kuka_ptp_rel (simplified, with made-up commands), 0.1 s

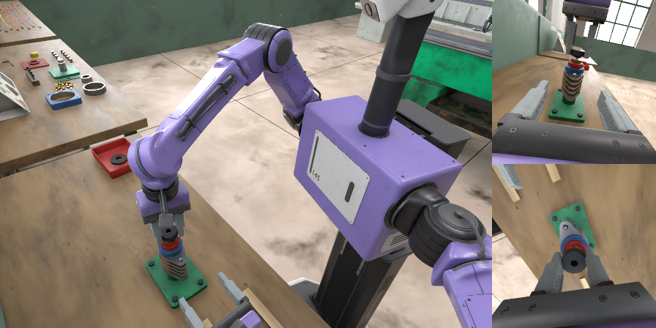R joints 147 -12 23 82 17 -75 134, 524 -32 171, 0 0 -100, 100 8 0, 37. L joints 90 68 63 113 40 -41 54, 487 102 120, 28 -96 0, -96 -28 0, 81. Torso joints 744. Base. Camera 566 435 718, -33 -71 -62, -92 39 4

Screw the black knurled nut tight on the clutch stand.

R: PTP_REL {A1 -0.47, A2 1.05, A3 1.14, A4 0.00, A5 -1.84, A6 -0.08, A7 -5.10}
R: GRIP(27.1)
